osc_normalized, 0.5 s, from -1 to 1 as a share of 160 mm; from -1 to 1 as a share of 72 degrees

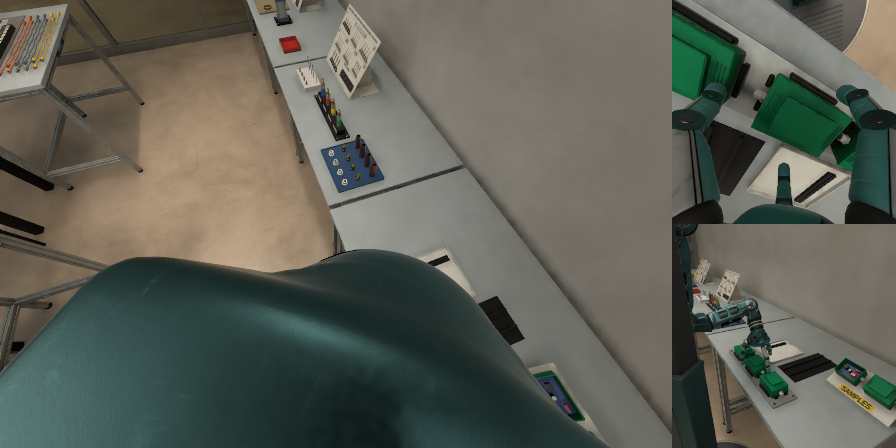R 185 -215 65, 0 -2 -100, 71 71 -2, 144, tips 0 -80 153, 65 37 154, -74 43 151. Base. Camera 83 23 859, 39 19 -90, 43 -90 0

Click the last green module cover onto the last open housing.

[0.000, 0.000, 0.000, 0.000, 0.000, 0.000, -1.00, 0.000, -0.015, -0.006, -0.140, -0.084, 0.096, 0.005, -0.003, 0.008, 0.000, 0.000, 0.000]
